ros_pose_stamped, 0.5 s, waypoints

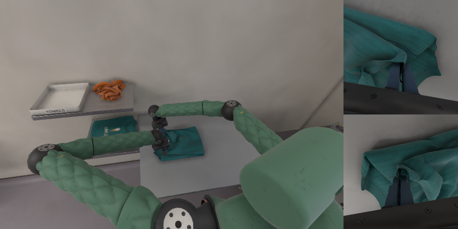R 773 249 48, -16 -28 -95, 5 -96 27, 3. L 625 252 48, 22 -26 -94, -5 96 -28, 7. Base. Camera -26 284 966, 73 -9 -67, -10 -99 2
right_pose: {position: {x: 0.7730, y: 0.2489, z: 0.0485}, orientation: {x: 0.987, y: 0.015, z: -0.081, w: 0.139}}
right_gripper: {position: 0.0034}
left_pose: {position: {x: 0.6250, y: 0.2519, z: 0.0477}, orientation: {x: -0.041, y: 0.984, z: -0.136, w: 0.108}}
left_gripper: {position: 0.0068}
base: {forward: 0.0000, left: 0.0000, turn_left: 0.000}

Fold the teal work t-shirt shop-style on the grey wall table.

right_pose: {position: {x: 0.7733, y: 0.2486, z: 0.0475}, orientation: {x: 0.987, y: 0.015, z: -0.081, w: 0.139}}
right_gripper: {position: 0.0024}
left_pose: {position: {x: 0.6239, y: 0.2516, z: 0.0467}, orientation: {x: -0.041, y: 0.984, z: -0.136, w: 0.108}}
left_gripper: {position: 0.0076}
base: {forward: 0.0002, left: 0.0001, turn_left: 0.000}
